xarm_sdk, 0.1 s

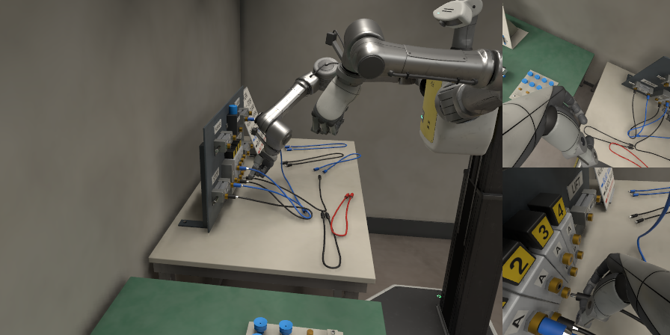R 750 -11 75, 50 37 -78, 1 -91 -42, 1, tips 18 38 122, 19 62 124, 7 49 67, -11 47 60. L 458 504 463, -12 -74 -66, -59 -48 64, 12, tips 16 -30 122, 18 -71 123, 6 -47 80, -11 -43 71. Base. Camera 471 1555 759, 16 -91 -37, -99 -17 0
right.set_servo_cartesian([750.0, -10.6, 74.7, -151.7, -27.0, -13.3])
right.set_gripper_position(10)
right.move_thumb(17.6, 38.1, 122.0)
right.move_index(18.8, 62.1, 123.7)
right.move_middle(7.1, 48.9, 67.0)
right.move_ring(-10.8, 47.0, 59.5)
left.set_servo_cartesian([457.6, 504.3, 462.7, 135.8, -22.4, -30.5])
left.set_gripper_position(99)
left.move_thumb(16.4, -30.5, 121.9)
left.move_index(17.9, -70.6, 123.5)
left.move_middle(6.4, -46.9, 80.1)
left.move_ring(-10.8, -43.3, 70.9)
base.move(0.0, 0.0, 0.0)

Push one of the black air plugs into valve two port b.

right.set_servo_cartesian([751.5, -10.6, 76.6, -151.7, -27.0, -13.2])
right.set_gripper_position(0)
right.move_thumb(18.6, 51.1, 117.0)
right.move_index(20.8, 50.1, 117.7)
right.move_middle(7.1, 48.9, 67.7)
right.move_ring(-10.9, 47.0, 60.3)
left.set_servo_cartesian([457.5, 504.3, 462.7, 135.8, -22.4, -30.5])
left.set_gripper_position(102)
left.move_thumb(16.2, -30.3, 122.3)
left.move_index(17.7, -70.1, 123.4)
left.move_middle(6.2, -47.0, 79.8)
left.move_ring(-10.8, -43.3, 70.8)
base.move(-0.1, 0.0, 0.0)
